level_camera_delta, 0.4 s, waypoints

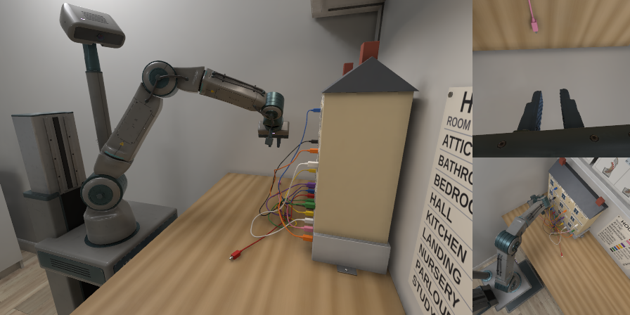R 150 201 932, 15 71 69, -98 -1 22, 23. Base. Camera 1268, 0 26 96, 100 2 0

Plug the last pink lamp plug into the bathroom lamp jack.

R527643501501499500500 B500500500
